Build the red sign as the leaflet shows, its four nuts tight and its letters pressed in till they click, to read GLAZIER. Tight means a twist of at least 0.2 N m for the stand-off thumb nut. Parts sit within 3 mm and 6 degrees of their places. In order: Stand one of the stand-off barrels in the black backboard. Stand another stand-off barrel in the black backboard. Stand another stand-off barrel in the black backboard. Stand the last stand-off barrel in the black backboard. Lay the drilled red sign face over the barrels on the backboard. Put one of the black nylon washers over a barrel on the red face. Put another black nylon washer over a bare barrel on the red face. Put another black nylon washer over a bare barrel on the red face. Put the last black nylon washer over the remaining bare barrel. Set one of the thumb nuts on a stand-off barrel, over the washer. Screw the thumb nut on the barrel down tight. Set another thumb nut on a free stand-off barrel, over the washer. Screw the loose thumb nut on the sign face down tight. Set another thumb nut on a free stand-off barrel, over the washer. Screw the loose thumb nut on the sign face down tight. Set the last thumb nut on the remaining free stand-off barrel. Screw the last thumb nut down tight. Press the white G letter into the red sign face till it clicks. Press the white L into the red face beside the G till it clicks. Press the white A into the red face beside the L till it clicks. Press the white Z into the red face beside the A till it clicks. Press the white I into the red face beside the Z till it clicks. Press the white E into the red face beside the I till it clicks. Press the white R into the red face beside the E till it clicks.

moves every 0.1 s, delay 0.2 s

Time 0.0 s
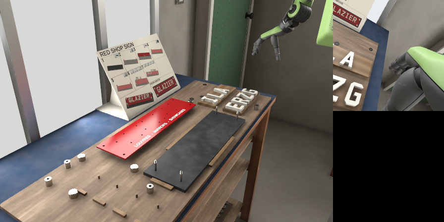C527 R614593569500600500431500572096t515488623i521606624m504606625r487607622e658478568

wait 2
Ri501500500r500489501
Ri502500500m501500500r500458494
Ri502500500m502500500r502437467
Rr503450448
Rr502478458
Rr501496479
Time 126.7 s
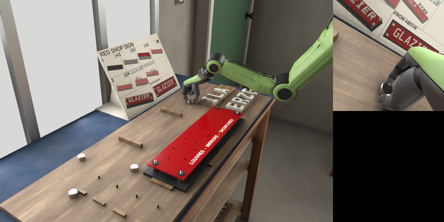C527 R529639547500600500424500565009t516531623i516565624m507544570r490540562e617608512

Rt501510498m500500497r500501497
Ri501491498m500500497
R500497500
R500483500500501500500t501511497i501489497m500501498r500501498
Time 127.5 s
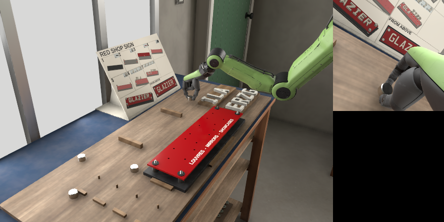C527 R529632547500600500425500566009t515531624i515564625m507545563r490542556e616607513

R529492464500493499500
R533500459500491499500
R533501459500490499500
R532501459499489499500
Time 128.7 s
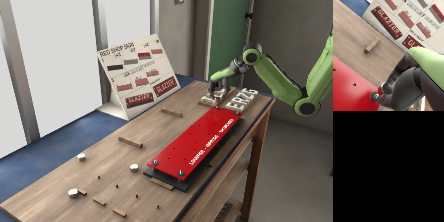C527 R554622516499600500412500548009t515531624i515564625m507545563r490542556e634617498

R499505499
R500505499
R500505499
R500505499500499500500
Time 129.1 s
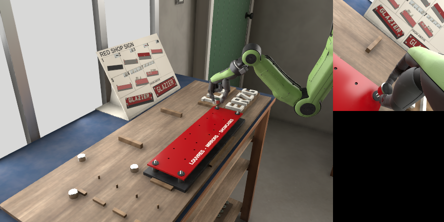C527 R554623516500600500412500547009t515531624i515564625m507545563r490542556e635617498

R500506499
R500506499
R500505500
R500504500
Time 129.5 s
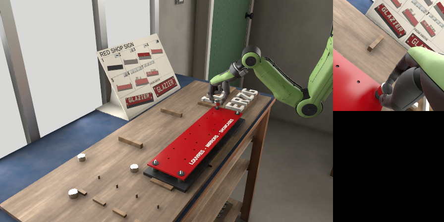C527 R554626516501600500411501546009t515531624i515564625m507545563r490542556e636618497

R500505500
R500505500
R500503500
hold
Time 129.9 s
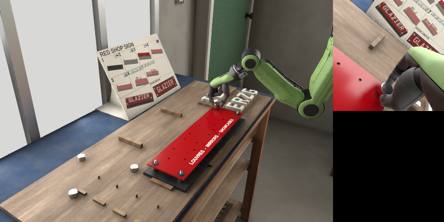C527 R554628516500600500411500546009t515531624i515564625m507545563r490542556e637618497

R500502499
hold
Rt501511497m500500501r500500501
Rt500500499i500500499m500500502
Rt500495500i501505500r500499502
Rt496496500i504504500m500500503r500499502
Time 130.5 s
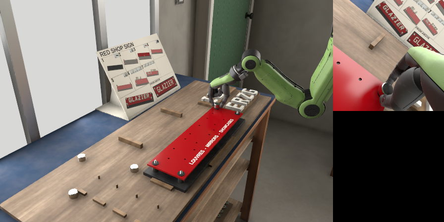C527 R554628516500600500411500546009t514531624i515564625m507545563r490542556e637618496

Rt491499500i509501500r500499503
Rt486504500i512496500m500500502
Rt487507500i511493500m500500502r500500502
Rt495508500i506492500
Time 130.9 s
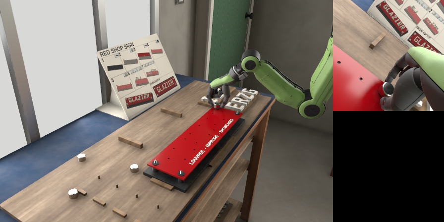C527 R554629516500600500411500546014t508528624i522568624m507545566r490541559e637618496

Rt504510500i499490499r500500501
Rt510512499i494488497m500500501
Rt511508499i494491497r500500501
Rt510507499
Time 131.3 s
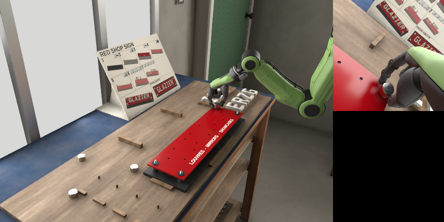C527 R554629516500600500411500546001t501536624i530559624m507545568r490541561e637618496

Rt510507499i495492497
Rt510508498i494492496
Rt511508497i494491496m500500501
Rt511509497i494491496
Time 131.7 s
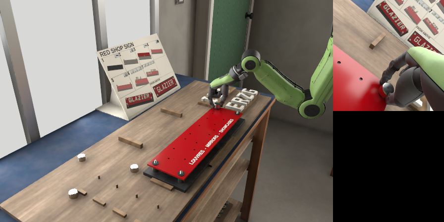C527 R554629516500600500411500546002t504535624i526560625m507545569r490541561e637618496

Rt511510496i495490496
Rt511512496i496489496
Ri497488496
Rt504500500i497500500r500500501
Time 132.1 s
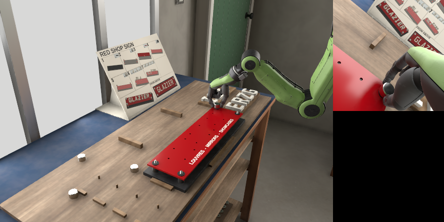C527 R554629516500600500411500546008t510532624i519564625m507545570r490541561e637618496

Rt502498500i498502500
Rt501496499i499504499
Rt499497499i502503499
Rt494499500i507501500
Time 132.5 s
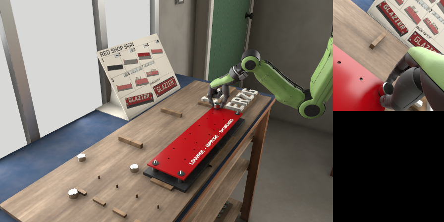C527 R554629516500600500411500546011t514530624i516566625m507545570r490541562e637618496

Rt488503500i512497500
R500500500t486507500i512493500
Rt491508500i508492500
Rt500509500i501491499
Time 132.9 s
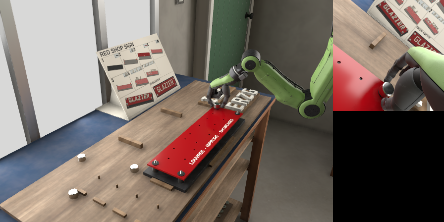C527 R554629516500600500411500546012t505529624i525567625m507545570r490541562e637618496

Rt508511499i495489498
Rt510512498i493488496
Rt510507499i494491497
Rt510507499
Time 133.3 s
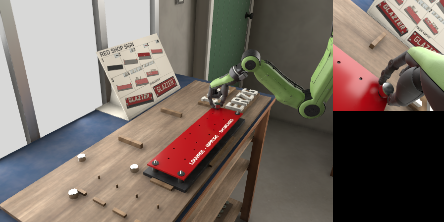C527 R554629516500600500411500546000t502537624i528559625m507545570r490541562e637618496

Rt511507498i495491496
Rt511508498i494491496
Rt512509497i494491496
Rt512510497i494490496
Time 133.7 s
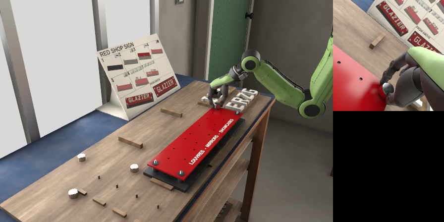C527 R554629516500600500411500546003t504535624i526561625m507545570r490541562e637618496

Rt512511496
Rt511512496i496488496
hold
Rt504499499i498501499
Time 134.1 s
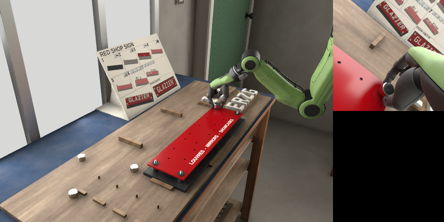C527 R554629516500600500411500546008t510531624i518564625m507545570r490541562e637618496

Rt502496500i500504500
Rt500496500
Rt496498500i505502500
Rt489502500i510498500
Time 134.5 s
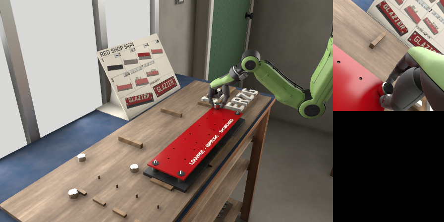C527 R554629516500600500411500546013t514528624i515568625m507545570r490541562e638618496

Rt486506500i513494500
Rt488507500i510493500
Rt497508499i504492499
Rt505511499i497490498
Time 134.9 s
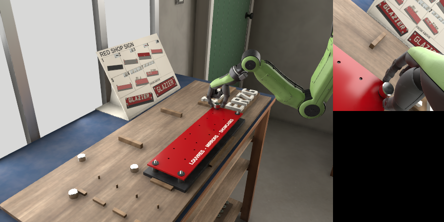C527 R554629516500600500411500546012t504529624i525566625m507545570r490541562e638618496

Rt510513498i494488496
Rt511508499i494490497
hold
Rt511507499i494491497
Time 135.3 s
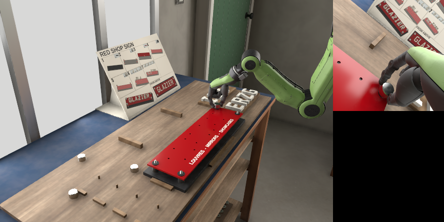C527 R554629516500600500411500546000t502537624i528559625m507545570r490541562e637618496

Rt511508498i494491496
Rt511508497i494490496
Rt511510496i494490495
Rt511511496i495489496
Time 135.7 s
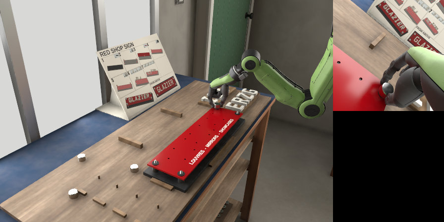C527 R554629516500600500411500546005t506534624i524562625m507545570r490541562e637618496

Rt510512496i496489496
hold
Rt502499500i497500500
Rt501497500i498503500
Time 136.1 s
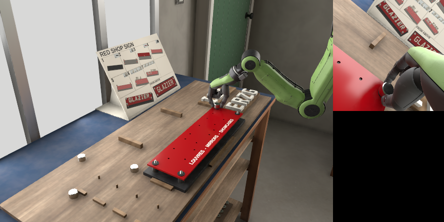C527 R554629516500600500411500546008t513532624i517564625m507545570r490541562e638618496

Rt501495500i499504500
Rt498497499i503503499
Rt492500500i508500500
Rt487504500i512496500
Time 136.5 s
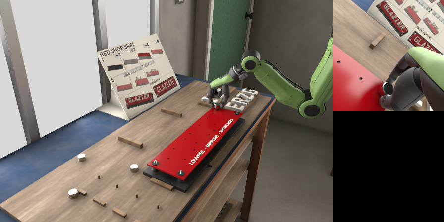C527 R554629516500600500411500546014t514528624i515568625m507545570r490541562e637618496

Rt487507500i512493500
Rt493508499i507493499
Rt502510499i500491498
Rt508512499i494489497
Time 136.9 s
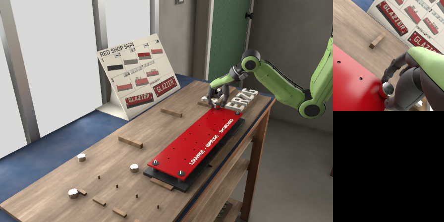C527 R554629516500600500411500546007t500532624i529563625m507545570r490541562e637618496

Rt510511499i494488497
Rt510507500i495491498
Rt510507499i495492497
Rt511507498i494492496
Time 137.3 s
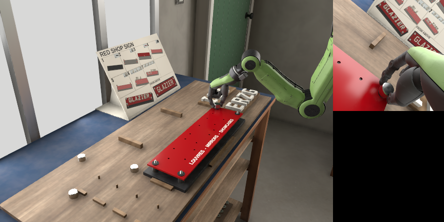C527 R554629516500600500411500546000t502537624i528559624m507545570r490541562e637618496

Rt511508497i494492496
Rt511509497i494491496
Rt511510496i495490496
Rt511511496i496489496
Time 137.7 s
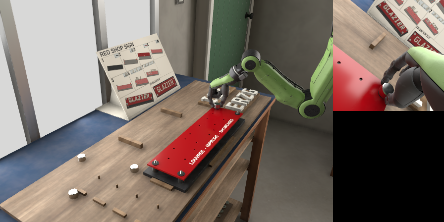C527 R554629516500600500411500546005t506534624i523562625m507545570r490541562e637618496

Ri497489496
Rt508513496
Rt502498500i498502500
Rt501495500i499505500
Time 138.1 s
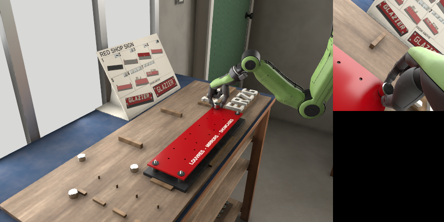C527 R554629516500600500411500546008t513531624i517564625m507545570r490541562e637618496

Rt499496500i500504500
Rt494498500i505502500
Rt489502500i511498500
Rt486506500i513494500
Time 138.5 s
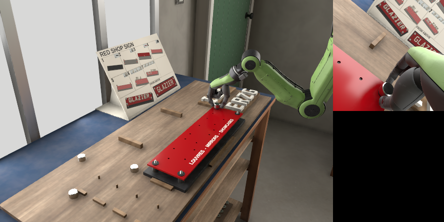C527 R554629516500600500411500546014t514528624i516568625m507545570r490541562e637618496

Rt490508500i509492500
Rt498509499i502492499
Rt506512499i496489498
Rt510512498i494488496
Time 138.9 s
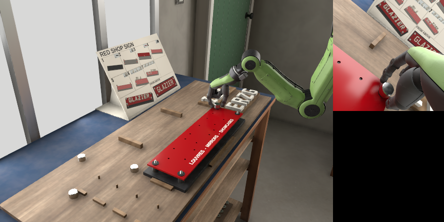C527 R554629516500600500411500546006t499533624i530562625m507545570r490541562e638618496

Rt511507499i495491497
hold
Rt511507499i495492497
Rt511508498i494491496
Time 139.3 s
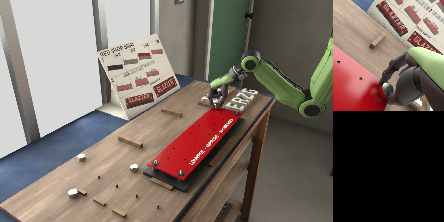C527 R554629516500600500411500546000t503537624i527559625m507545570r490541562e637618496

Rt512508497i494491496
Ri494490496
Rt511511496i495489496
Rt511512496i496489496
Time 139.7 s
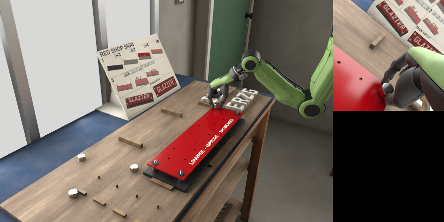C527 R554629516500600500411500546005t506534624i523562625m507545570r490541562e637618496

hold
Rt504500500i498501500
R500500500t502497500i499504500
Rt501496499i499504499
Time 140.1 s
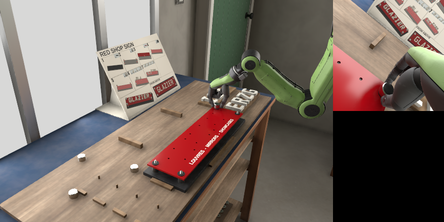C527 R554629516500600500411500546009t512531624i517564625m507545570r490541562e637618496

Rt497497499i503502499
Rt491500500i509499500
R500500500t487505500i513495500
Rt488508500i512493500
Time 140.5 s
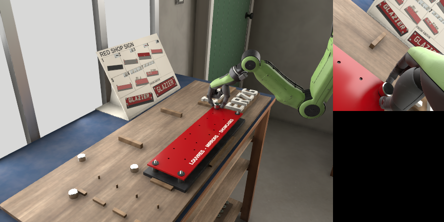C527 R554629516500600500411500546014t513527624i516568624m507545570r490541562e638618496

Rt495509500i505493500
Rt503510499i498491498
Rt509512499i493488497
Rt511508499
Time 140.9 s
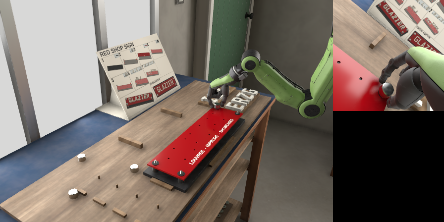C527 R554629516500600500411500546003t500535624i530561625m507545570r490541562e638618496

Ri495491497
Rt510507499i495491497
Rt511508498
Rt511508497i494491496
